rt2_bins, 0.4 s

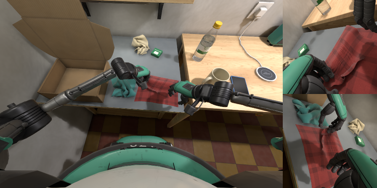R 354 -170 55, 0 0 -100, 82 57 0, 42, tips 15 18 124, 21 75 125, 4 75 125, -13 75 122, -28 78 109. L 456 -8 38, 1 0 -100, -71 70 0, 24, tips 15 -27 124, 21 -67 125, 4 -66 125, -12 -67 121, -28 -69 109. Base. Head 0 55. Camera 129 0 542, 45 0 -89, 0 -100 0

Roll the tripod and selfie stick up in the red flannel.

0 128 128 128 128 128 128 144 128 128 128 128 128 128 128 128 128 128 128 128 128 128 128 127 129 145 128 128 130 143 128 135 128 128 121 128 128 121 128 128 121 128 128 121 128 128 128 128 128 128
